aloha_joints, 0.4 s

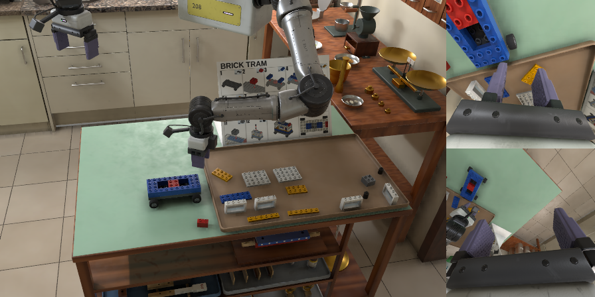R joints 99 28 -88 82 97 -98 54, 593 -140 437, 0 0 -100, 0 -100 0, 94. L joints 51 39 -77 102 59 -84 -16, 467 174 96, 0 0 -100, -98 -21 0, 41. Torso joints 469. Base. Camera 1385 711 958, -71 -36 -61, -47 88 4
[0.898, 0.673, -1.344, 1.773, 1.022, -1.470, -0.288, 0.44, 1.733, 0.491, -1.535, 1.430, 1.698, -1.702, 0.950, 1.00, 0.469, 0.000, 0.000, 0.000]

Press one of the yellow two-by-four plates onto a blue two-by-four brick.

[0.876, 0.817, -1.394, 1.922, 1.011, -1.415, -0.541, 0.44, 1.734, 0.491, -1.535, 1.430, 1.697, -1.702, 0.950, 1.00, 0.469, 0.000, 0.000, 0.000]
